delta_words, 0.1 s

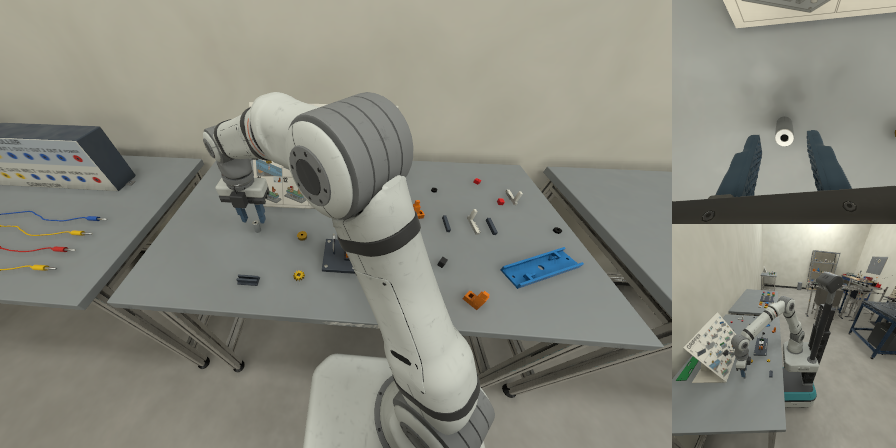R -228 469 465, 0 100 1, 100 0 -7, 40. Base. Camera 524, 0 73 68, 100 0 0

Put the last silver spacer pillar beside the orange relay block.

R right 1 down 17 away 1 tipright 1 B500500500
